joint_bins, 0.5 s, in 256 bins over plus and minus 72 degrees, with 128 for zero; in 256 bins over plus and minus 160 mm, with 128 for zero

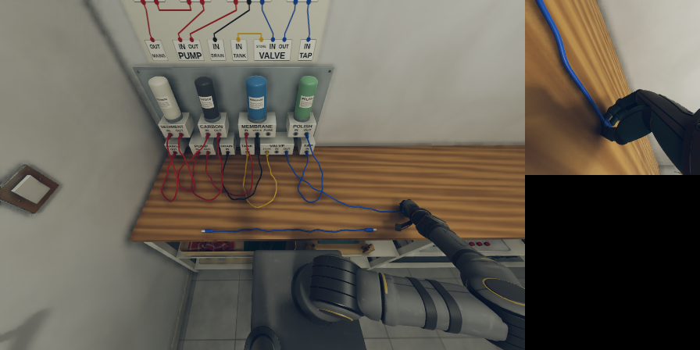R joints 107 70 52 95 29 -3 -123, 358 -466 834, 14 -40 -91, 97 -12 20, 10, tips 11 29 104, 20 51 105, 6 51 105. Torso joints 573. Base. Head 0 52. Camera 13 158 1538, 62 0 -79, 0 -100 0

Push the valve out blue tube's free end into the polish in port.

128 122 128 132 130 129 130 0 129 133 125 128 125 127 127 126 127 128 128 128 128 128 128
